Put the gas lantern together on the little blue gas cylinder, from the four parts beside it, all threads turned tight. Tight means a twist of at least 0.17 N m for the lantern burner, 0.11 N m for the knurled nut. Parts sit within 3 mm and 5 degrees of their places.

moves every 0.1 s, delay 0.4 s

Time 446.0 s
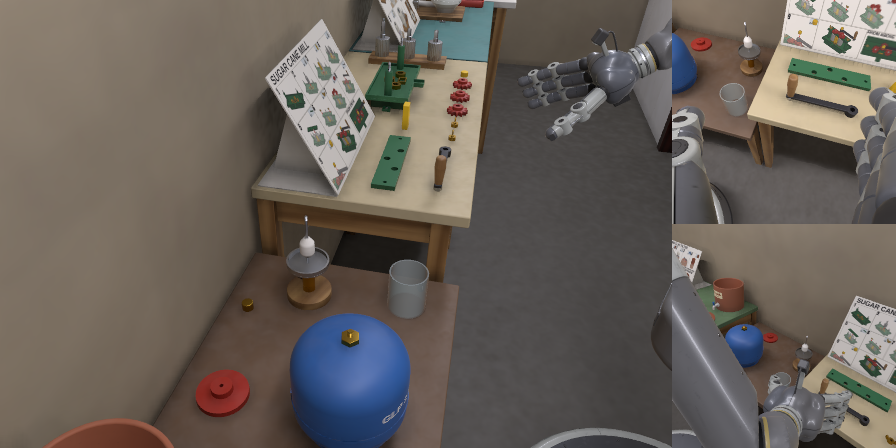C536 R602614513415553503502498600152t500408676i530590678m500590678r470590678e648509440

hold
B501500503
B503500511
B507500523
B511500534
R498500500 B514501545
B516501554
R499500499 B518501560
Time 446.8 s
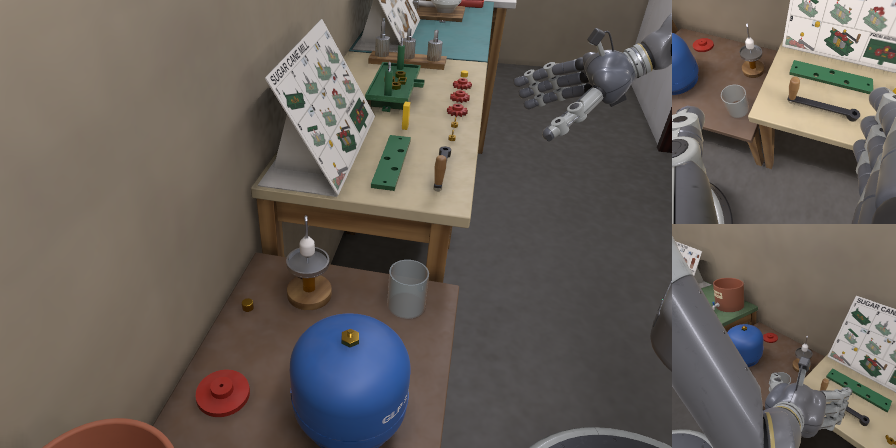C536 R597614512415553500499498600152t500408676i530590678m500590678r470590678e645509441

R499500499 B521501567
B523502573
B523502576
B524502577
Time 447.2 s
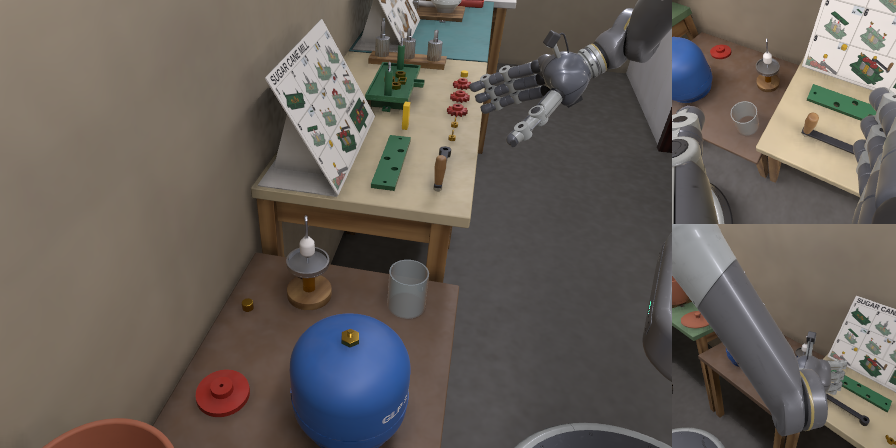C536 R571614504416553487483498599152t500408676i530590678m500590678r470590678e631509442

B524502576
B523502575
B522502571
B521501566
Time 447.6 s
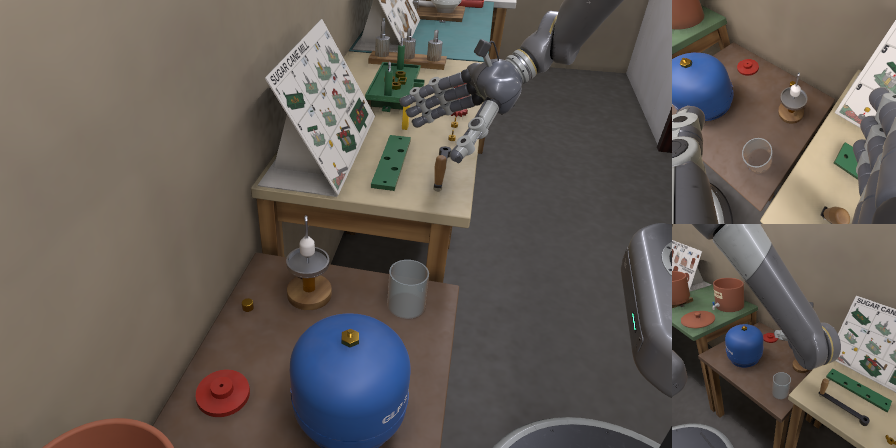C536 R537614486421553468461498592152t500408676i530590678m500590678r470590678e609509440

B519501559
B516501553
B513501543
R501500501 B510501533
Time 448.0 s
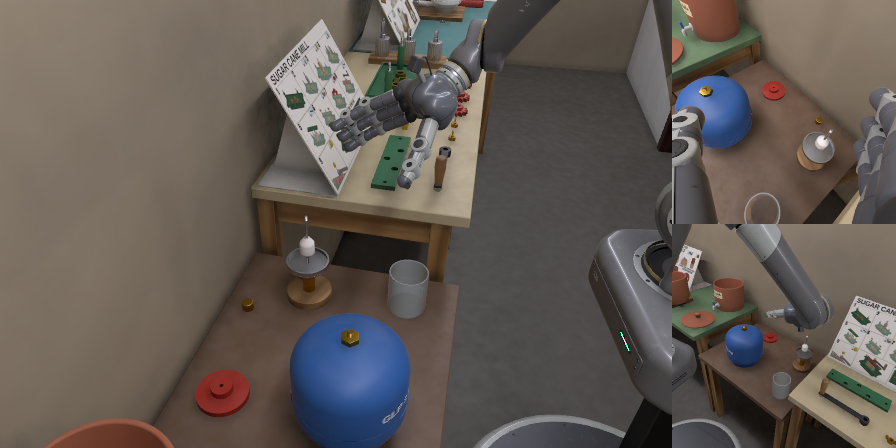C536 R509614463430553452442498581152t500408676i530590678m500590678r470590678e590509433

B506501522
R501500501 B503501511
R502499501
hold
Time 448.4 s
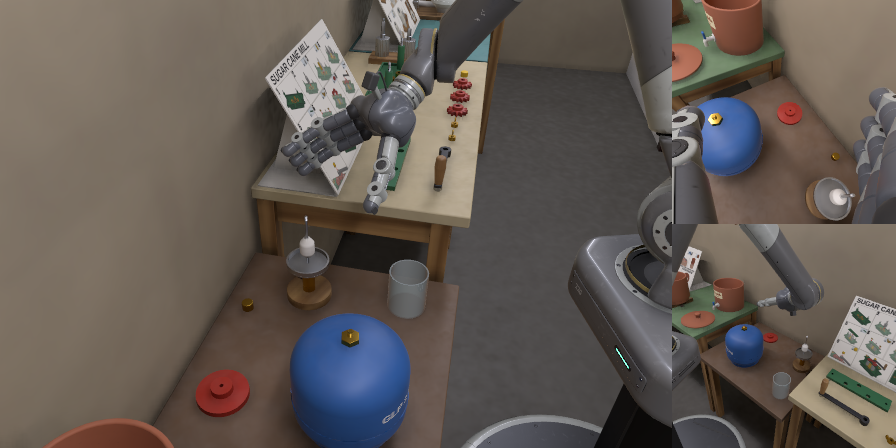C536 R495614445438553443431498573152t500408676i530590678m500590678r470590678e579509427

hold
hold
R496509512506497494500t500505500i500494500m500494500r500494500 B500500500
R492519526514493487500t500512500i500488500m500488500r500488500
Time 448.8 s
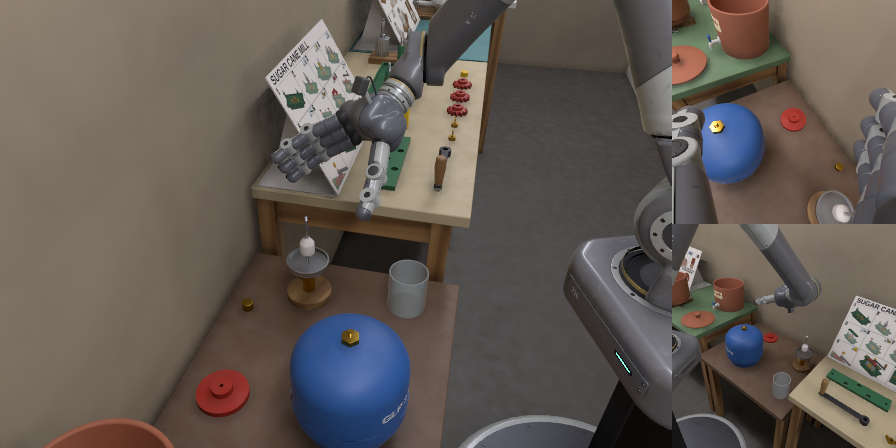C536 R494614443439553441430498571152t500408676i530590678m500590678r470590678e578509426

R487526536520491482500i500489500m500489500r500489500
R486530540524490480500t500509499i500490499m500490499r500490499
R485533542526489479500t500507499i500490499m500490499r500490499
R485534542527489480500t500507500i500489500m500489500r500489500
R485534540528490482500t500507500i500495500m500495500r500495500
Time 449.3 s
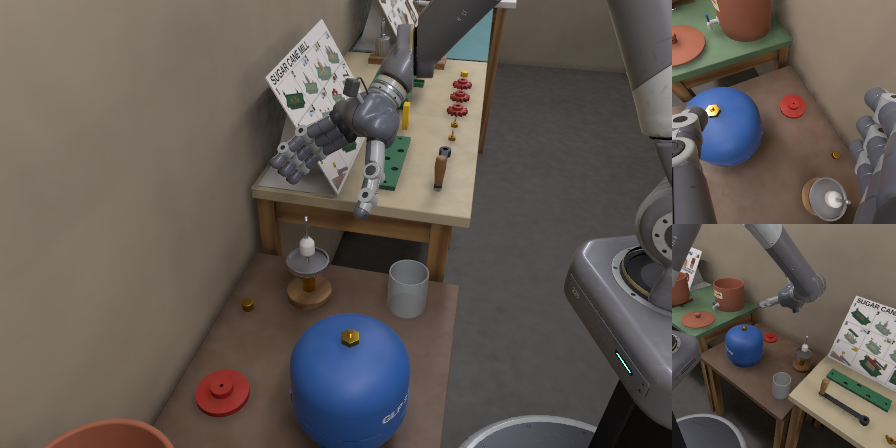C536 R492620451450567446425498566141t500416677i530581679m500581679r470581679e571513427

R487532536527491484500t500507500i500496500m500496500r500496500
R489526529523492488500t500499500i500498500m500498500r500498500
R492520521517494491500t500508502i500492501m500492501r500492501
R497511511510497495500t500503499i500499500m500499500r500499500
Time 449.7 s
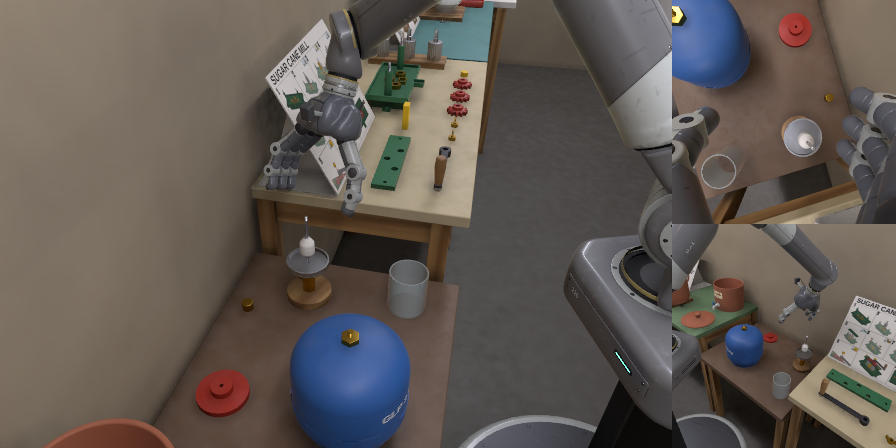C536 R486635470482594471414499551120t500425676i530568678m500568678r470568678e554522426

Rt500507500i500497500m500497500r500497500
Rt500501499i500503500m500503500r500503500
hold
R500503500
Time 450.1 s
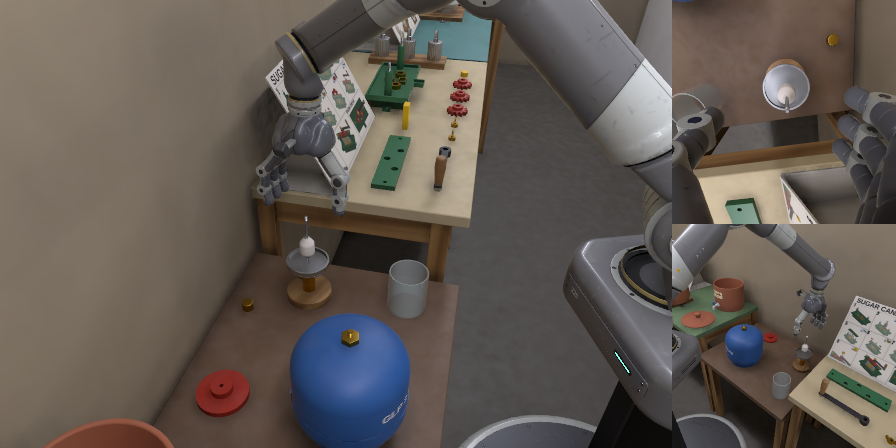C536 R482646481500600498409501542110t500430677i530563679m500563679r470563679e544530421

R500514501
R500526501
R499535500
R500538500
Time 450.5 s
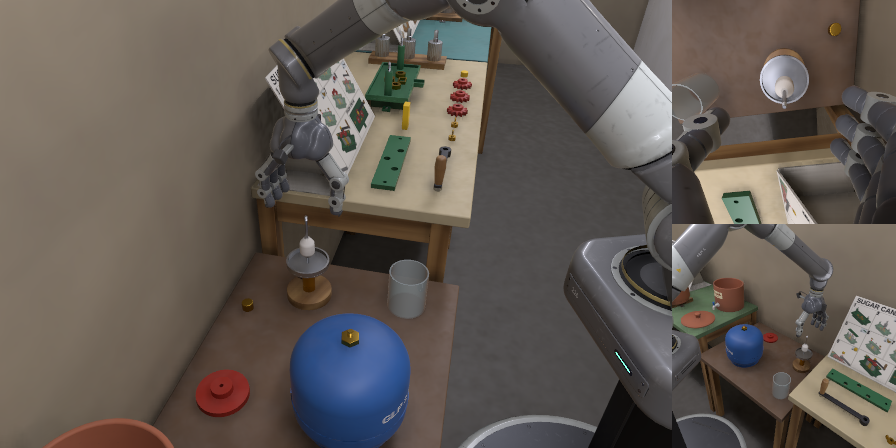C536 R482646482500600500409500542109t500433676i530565679m500565679r470565679e543530421

R500538500
R500537500
R499536500
R500533500
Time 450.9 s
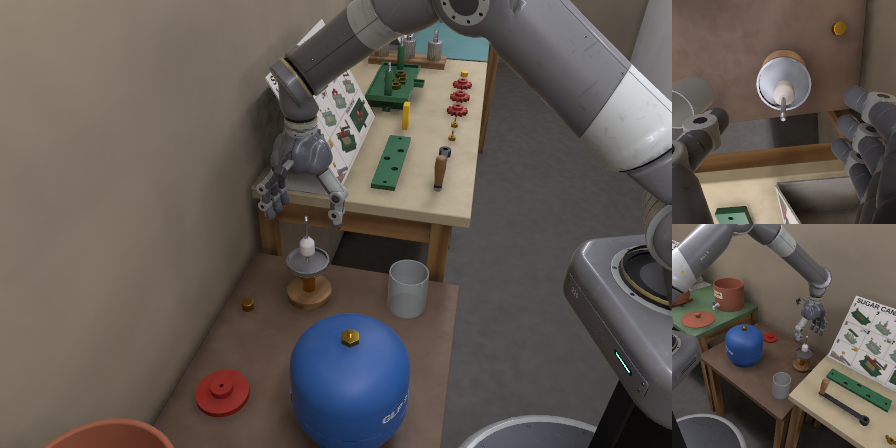C536 R482659482500600499409501542110t500433676i530565679m500565679r470565679e539536424

R501526500
R501519500
R500513500
R500511499
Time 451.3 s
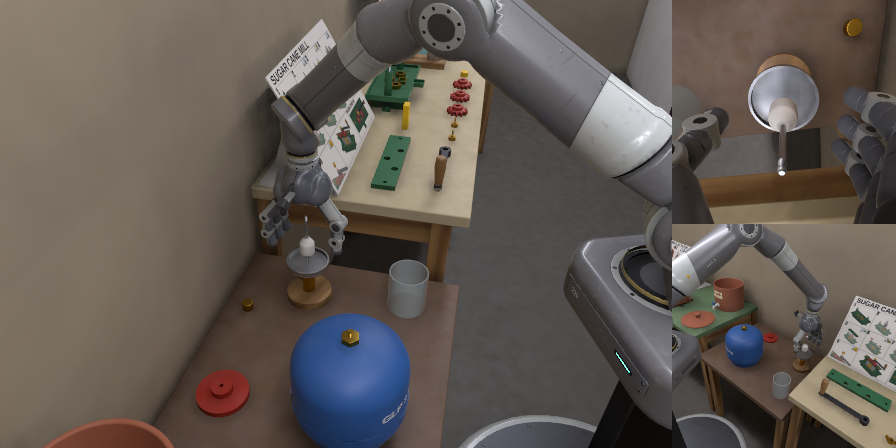C536 R482675482501600499409501542110t500433676i530565679m500565679r470565679e534545427

R499506500
hold
hold
Rt500505500i500497500m500497500r500497500
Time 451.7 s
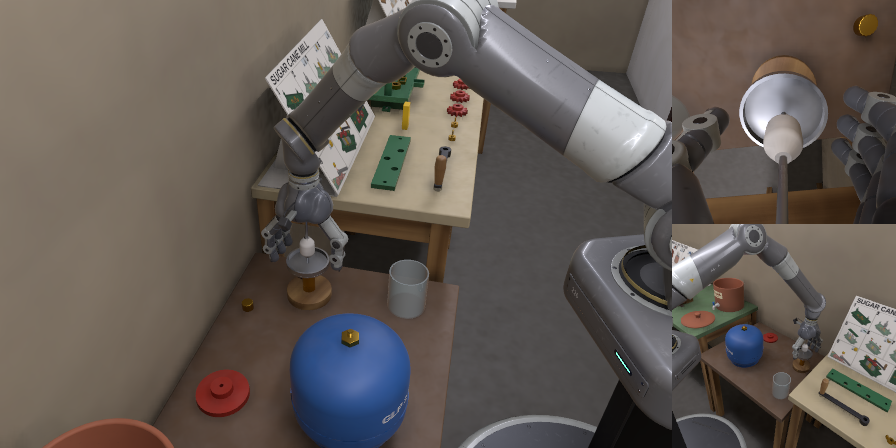C536 R482683482500600500409500542110t500433676i530565679m500565679r470565679e533548429

Rt500513500i500490500m500490500r500490500
Ri500489500m500489500r500489500
Ri500489500m500489500r500489500
Rt500496500i500489500m500489500r500489500
Rt500492500i500489500m500489500r500489500
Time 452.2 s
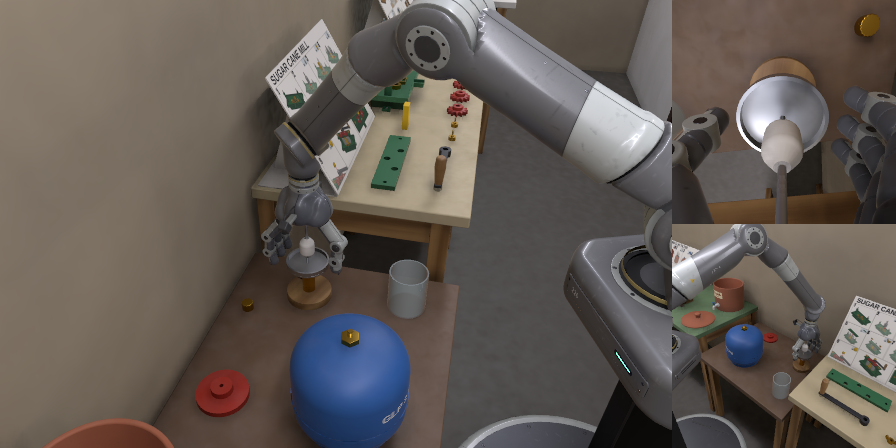C536 R482684482500600500409500542106t500435676i530564679m500564679r470564679e533549429

Rt500498500i500501500m500500499r500501500
R501501499t500507499i500501499m500498499r500501499
Rt500514499i500499499m500495499r500499499
Rt500514499i500496499m500493499r500496499
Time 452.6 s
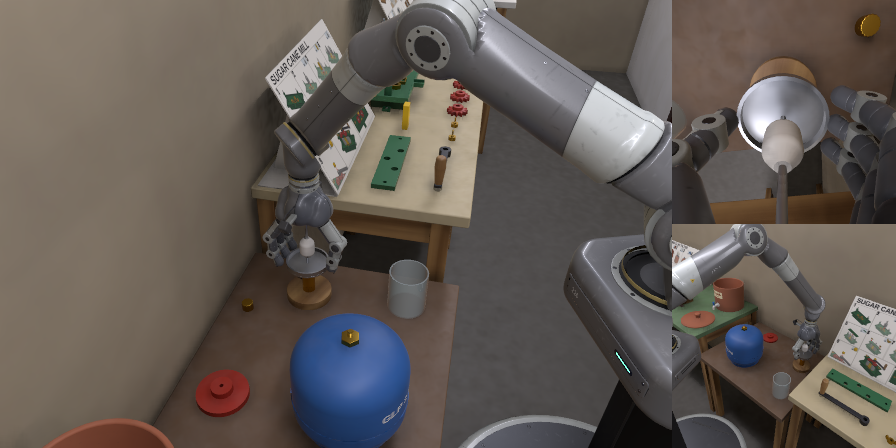C536 R482684482500600500409500542089t500440676i530549679m500552679r470549679e533549429

Rt500515499i500492499m500487499r500492499
Rt500515499i500492500m500485499r500492500
Rt500515499i500492500m500484499
Rt500516499
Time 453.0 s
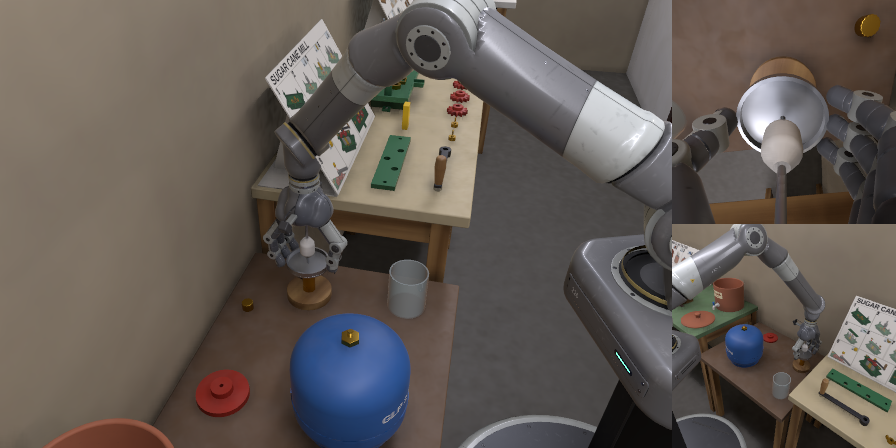C536 R482684482500600500409500542086t500444676i530547678m500553678r470547678e533548429

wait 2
R500486500500494500500
R500471499500487500500
R501457491500480500500
R503452480500476500500
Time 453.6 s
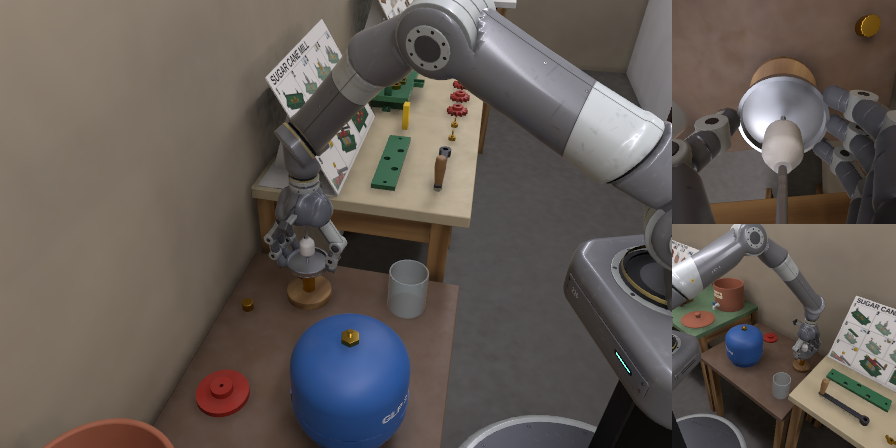C536 R482684482500600500409500542085t500444676i530545678m500552678r470544678e533549429

R503456466500474500500e520463477
R505463456500474500500
R505467451500475499500
R506467451500475499500
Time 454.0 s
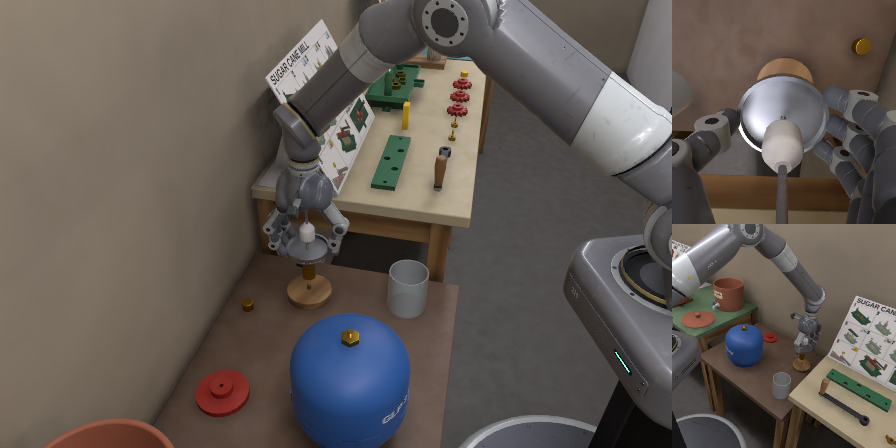C536 R482668477500600500401500515085t500444676i530545678m500552678r470544678e540536426

R506467451500475499500
R506467451499474499500
R505468451499474499500
R505469451500475499500
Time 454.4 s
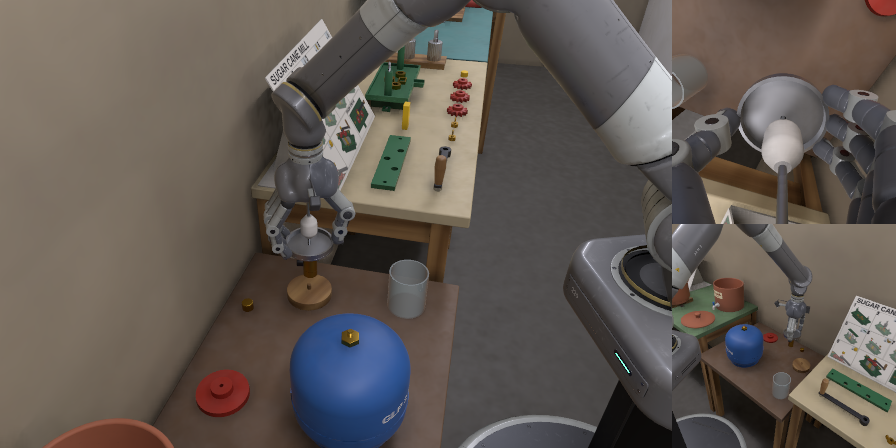C536 R485653458499600501403499476085t500444676i530545678m500552678r470544678e550522414

R506470449500475499500
R506473450499475499500
R505479454499478499500
R504485460500481499500
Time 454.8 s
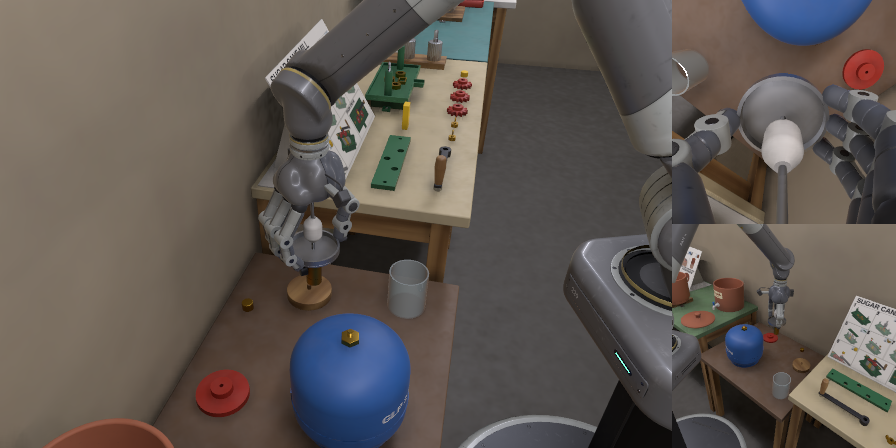C536 R488639436499600501420500441085t500444676i530545678m500552678r470544678e562511405

R503491467500485500500
R503495475499489500500
R502498488499494499500
R500499496
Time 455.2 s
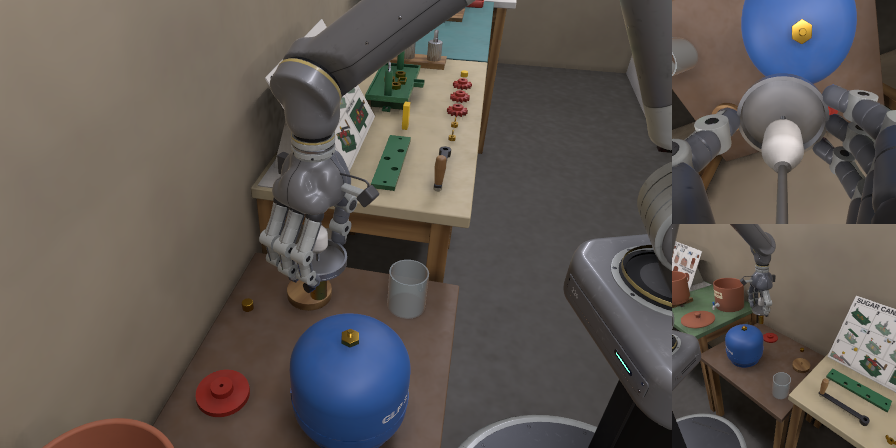C536 R491630416500600501444500417085t500444676i530545678m500552678r470544678e571506399

hold
hold
R509500496
R517501491
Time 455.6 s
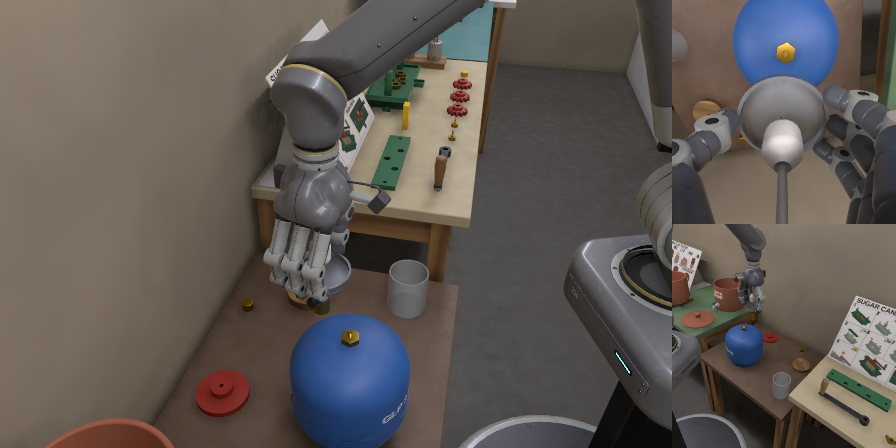C536 R492629410500600500454500411085t500444676i530545678m500552678r470544678e573505398

R521501489
R520502489
R516504492
R511506494
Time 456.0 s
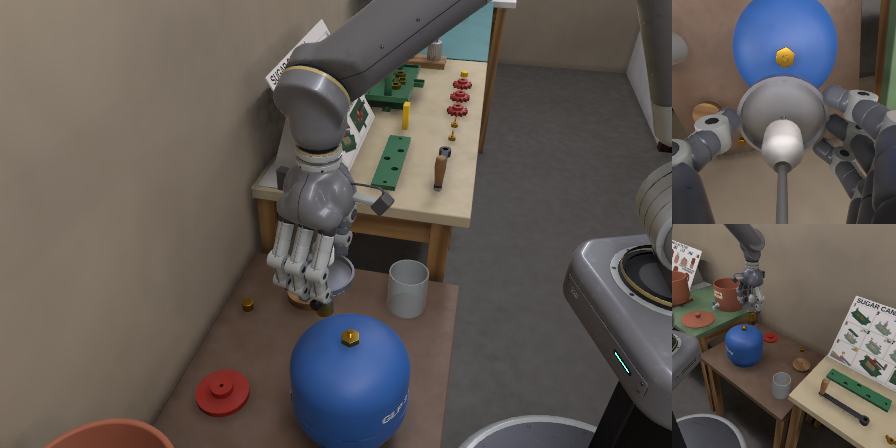C536 R495629408500600500453500412085t500444676i530545678m500552678r470544678e576504397

R506508497
R503509499
R501505500
R500501500
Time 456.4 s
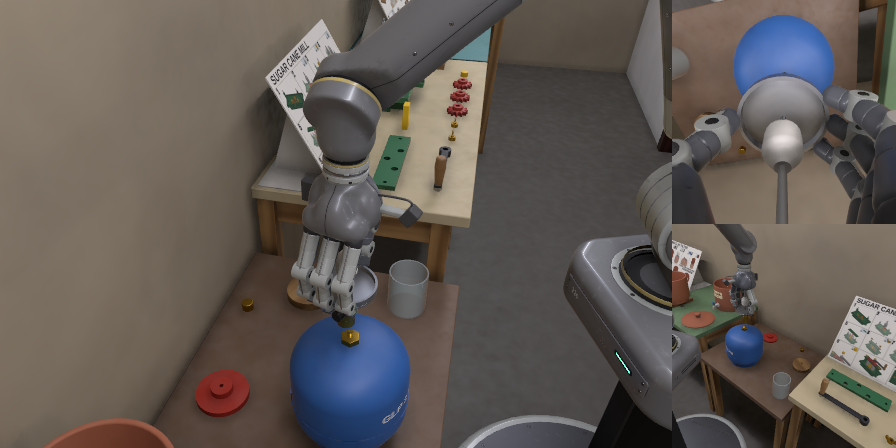C536 R502631404500600500453500412085t500444676i530545678m500552678r470544678e580502396

hold
hold
hold
R500500500
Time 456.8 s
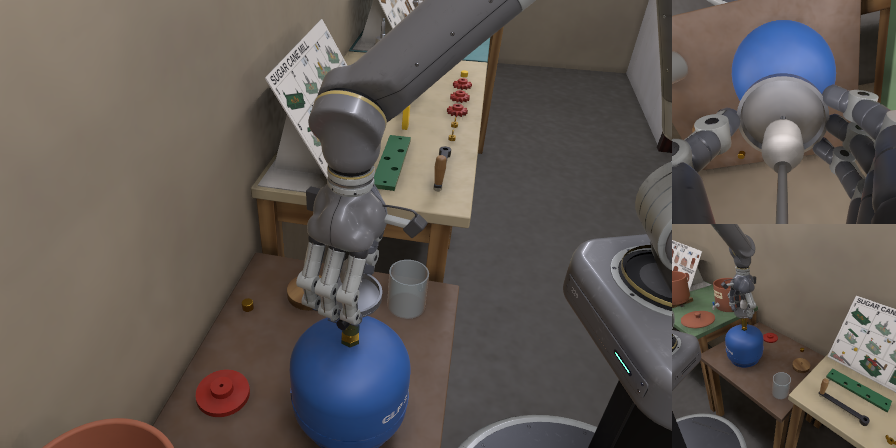C536 R503634404500600500453500412085t500444676i530545678m500552678r470544678e579502396

R500501500
R500502500
R500502500
R500503500
R500503500
R500502500
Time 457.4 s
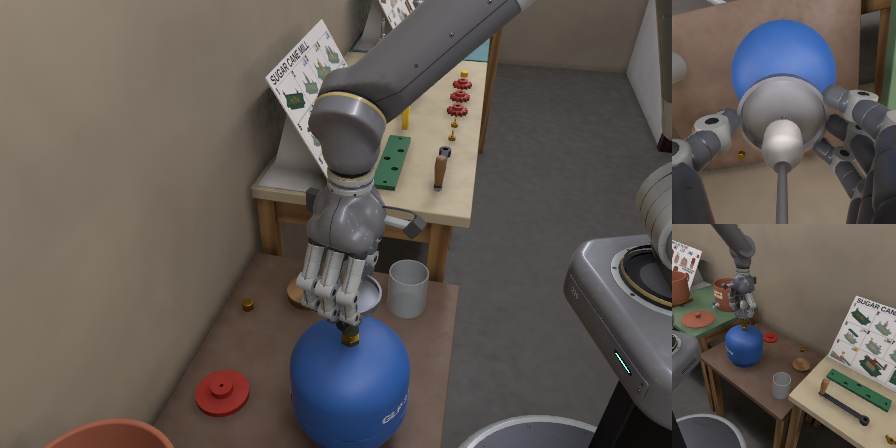C536 R503635404500600500453500412085t500444676i530545678m500552678r470544678e579503396

R500499500
hold
hold
hold
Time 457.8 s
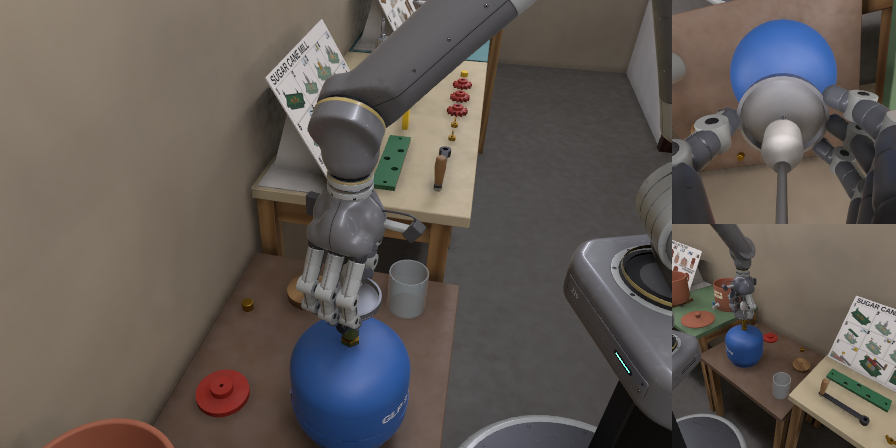C536 R503636404500600500453500412085t500444676i530545678m500552678r470543678e578503396

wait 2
R500500500500504500500
R500500500500511500500
R500500500500526500500
R500500500500542500500t500515499i500494499m500486499r500496499
R500500500500549500500
R500500499500550500500t500514499
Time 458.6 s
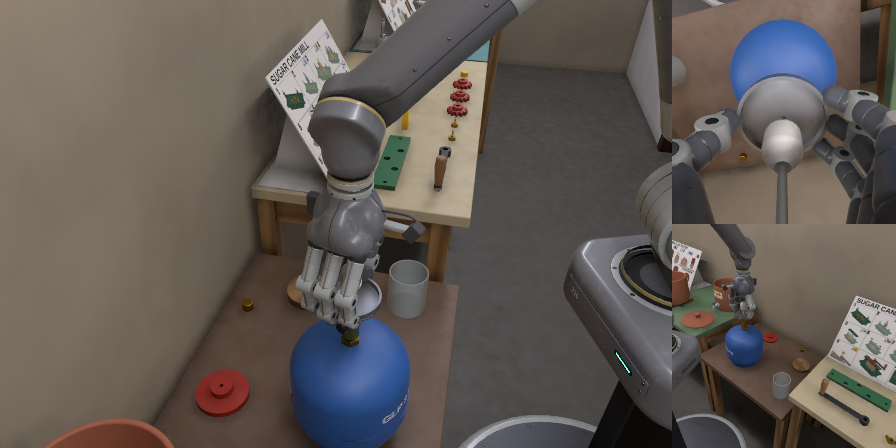C536 R503636404500600500447500415085t500444676i530545678m500552678r470543678e578503396

R500500499500549500500i500495499
R499500499500549500500
R499500499500550500500
R499500499500550500500
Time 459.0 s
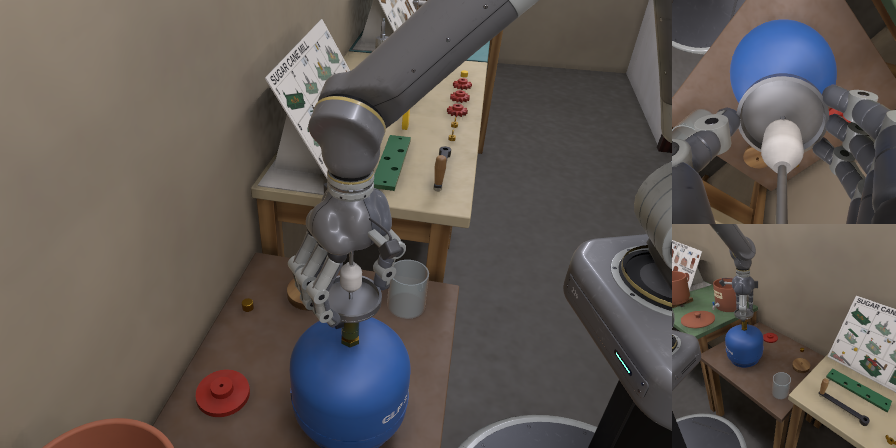C536 R503636404500600500405500470085t500444676i530544678m500552678r470543678e577503394

R499500499501549500500
R499500499500549500500
R499500499500550500500
R499500499500550500500
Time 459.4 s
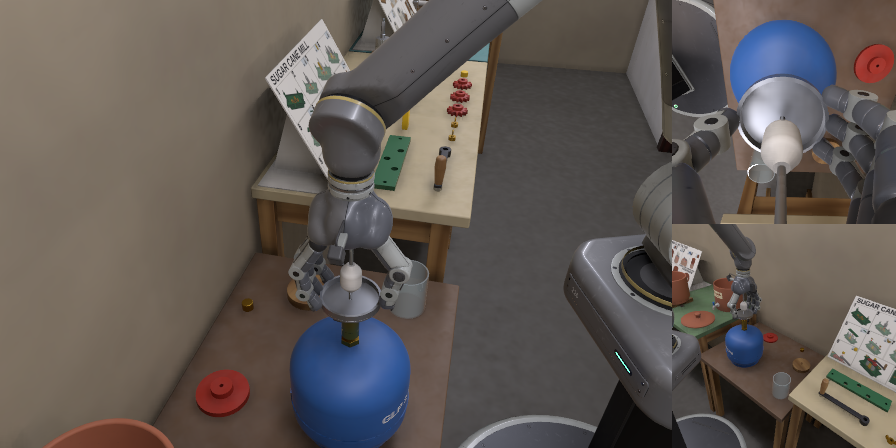C536 R503636404500600500410500544085t500444676i530544678m500552678r470543678e577503392

R498500499500550500500
R498500499500549500500
R498500500500549500500
R498500500500550500500
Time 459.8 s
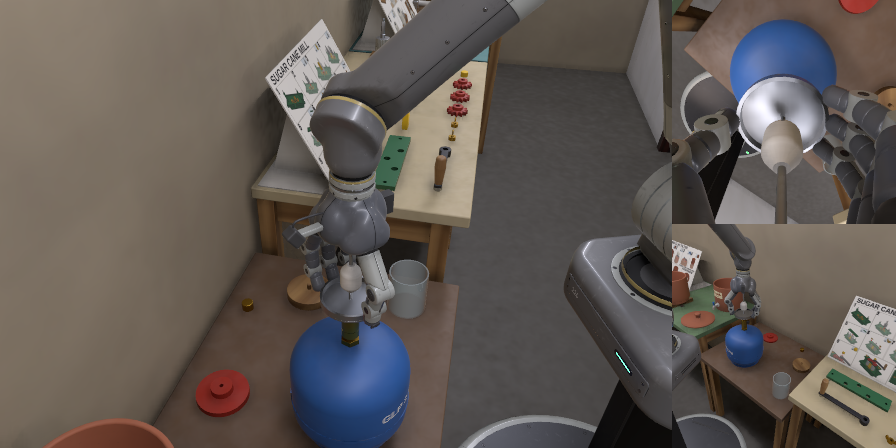C536 R503636404500600500466500594085t500444676i530544678m500552678r470543678e577503389

R498500500500549500500
R498500500500549500500
R498500500500550500500
R498500500500550500500
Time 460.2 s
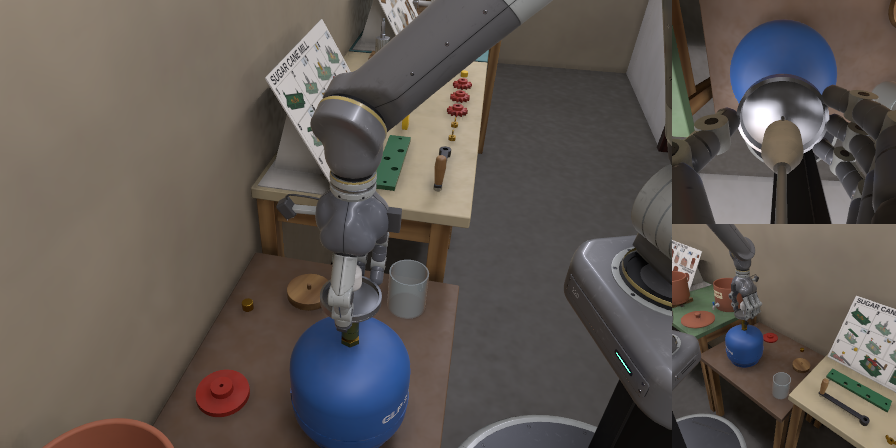C536 R504636404500600500540500592085t500444676i530544678m500552678r470543678e577503386

R498500501500549500500
R498500501500546500500
R498500501500529500500
hold
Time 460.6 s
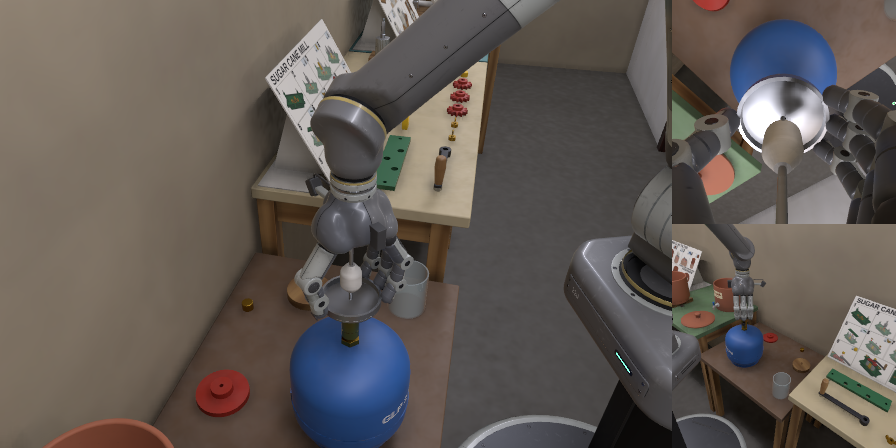C536 R504636404500600500592500538085t500444676i530545678m500552678r470544678e576504383

hold
hold
R500499500500500500500
hold
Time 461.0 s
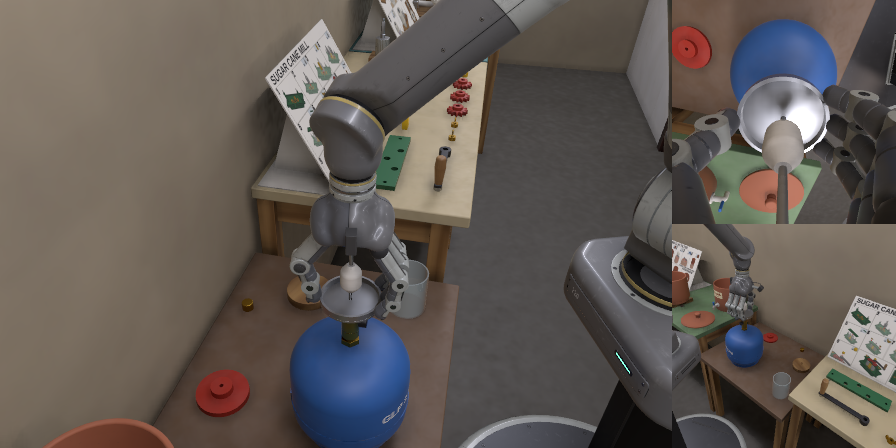C536 R503636403500600500600500494085t500444676i530545678m500552678r470544678e576504380

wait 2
R499501501500499500500t500508500i500497500m500492500r500498500
R499501502500498500500t500501500i500499500m500499500r500499500
Rt500499500i500501500m500501500r500501500
R499501501500497500500t500497500i500502500m500502500r500502500
R499501501500490500500t500496500i500504500m500503500r500504500
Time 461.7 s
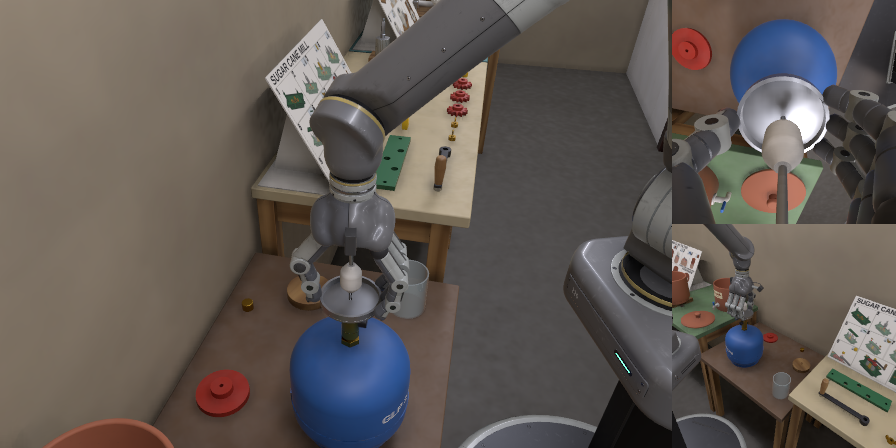C536 R503636403500600500600500494085t500444676i530545678m500552678r470544678e576504380

R499501501500480500500t500494500i500509500m500505500r500509500
R500501501500466499500t500492500i500515500m500510500r500519500
R500501501499454499500t500496500i500512500m500507500r500515500
R500501501499449499500m500502500r500508500
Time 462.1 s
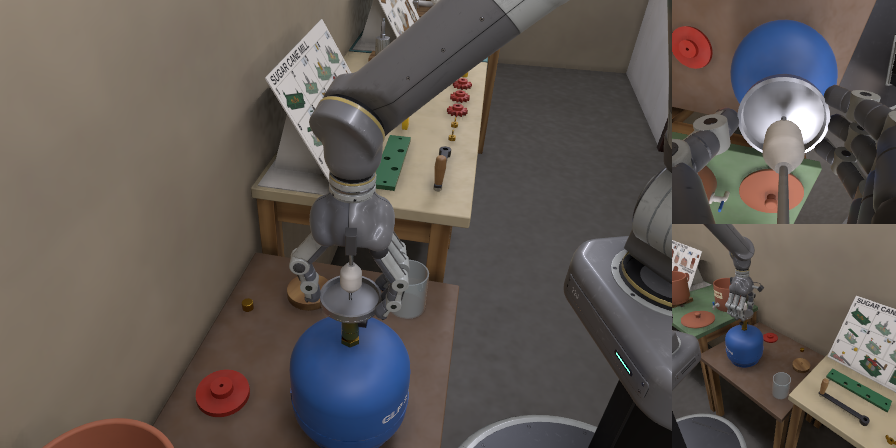C536 R503636404500600500600500499090t500442676i530547678m500555678r470546678e576504381

R500501501500448500500r500501500
R500501500500447500500
R500501500500448499500
R500501501500449499500
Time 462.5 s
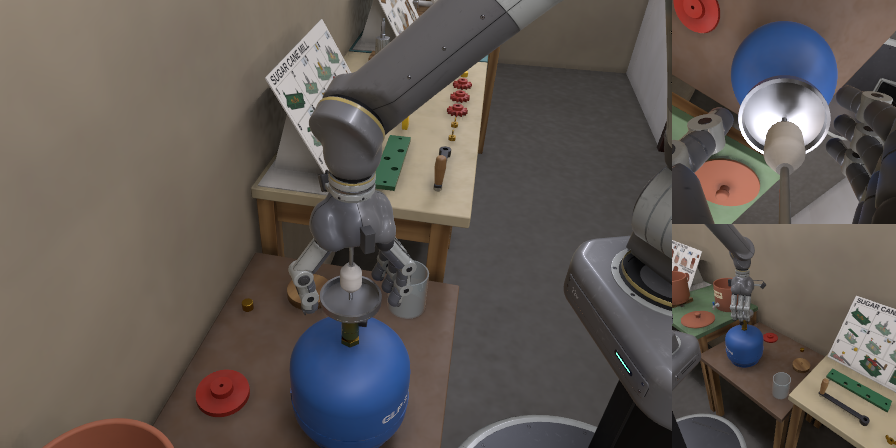C536 R503636404500600500585500552104t500436676i530561678m500563678r470563678e576504384

R500501501499448500500
R500501500499448500500
R500501500500449500500
R500501500500449499500
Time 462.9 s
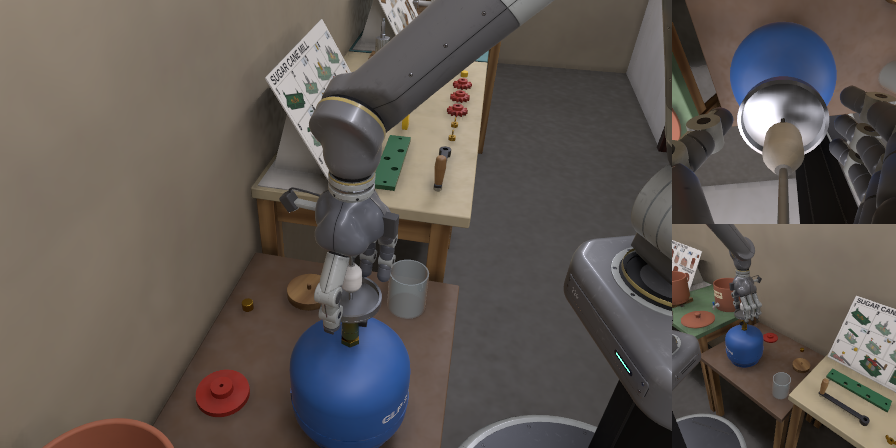C536 R503636404500600501522499597103t500436676i530562678m500562678r470563678e577503387

R500501500500448499500
R499501500500449500500
R500501499499450500500
R500501499500451499500
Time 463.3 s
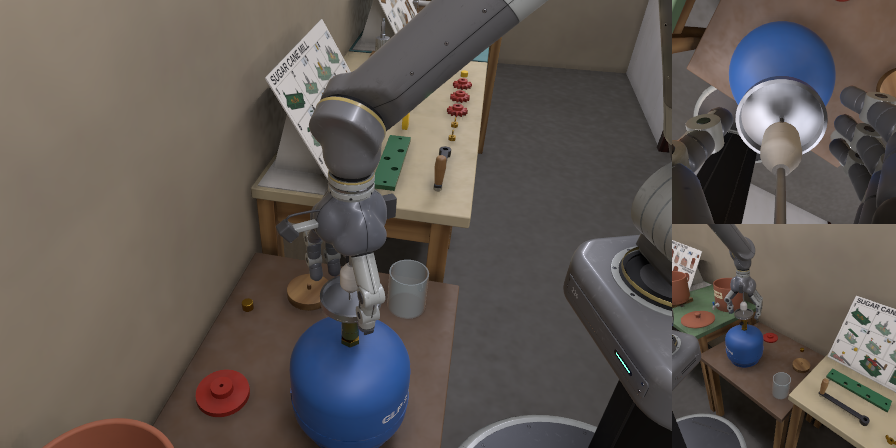C536 R503636404499600500446499584103t500436676i530562678m500562678r470563678e577503390

R500501500500451499500
R500501500500451500500
R500501500500451500500
R501501500500451500500
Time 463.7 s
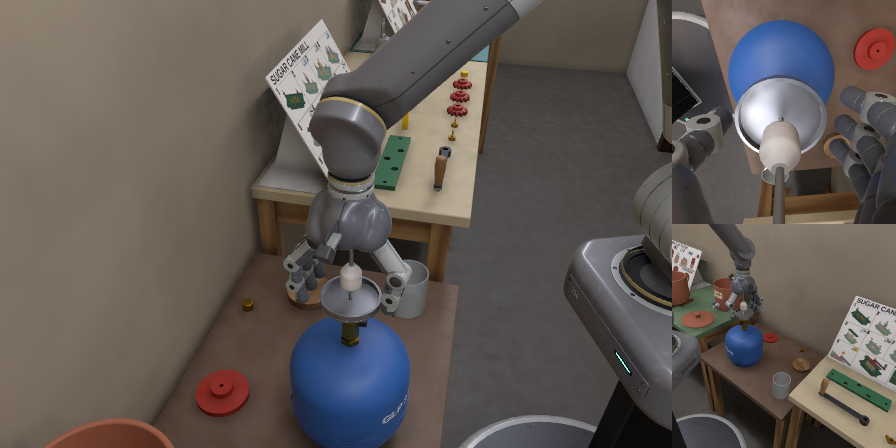C536 R503636404500600500402500522103t500436676i530562678m500562678r470563678e577503393

R501501500500451500500
R501501500500451500500
R500501500500451500500
R500501500500451500500
